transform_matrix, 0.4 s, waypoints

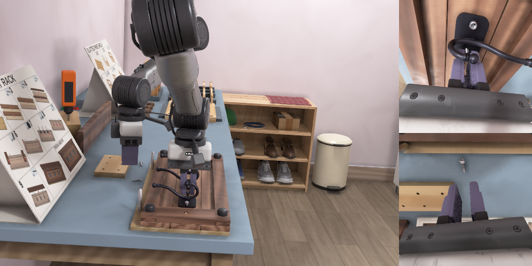R 61 66 62, 0 0 -100, -19 98 0, 17. L -91 203 47, -1 2 -100, 100 0 -1, 8. Base. Camera -96 1296 462, -1 -97 -25, -100 0 6
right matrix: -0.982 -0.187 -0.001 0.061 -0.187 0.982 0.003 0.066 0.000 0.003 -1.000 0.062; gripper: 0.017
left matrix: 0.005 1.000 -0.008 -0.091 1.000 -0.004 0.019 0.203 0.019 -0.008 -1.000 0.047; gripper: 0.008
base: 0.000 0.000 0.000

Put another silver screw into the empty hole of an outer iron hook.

right matrix: -0.982 -0.187 -0.005 0.061 -0.187 0.982 0.004 0.066 0.004 0.004 -1.000 0.062
left matrix: 0.004 1.000 -0.009 -0.091 1.000 -0.004 0.018 0.203 0.018 -0.009 -1.000 0.039; gripper: 0.000
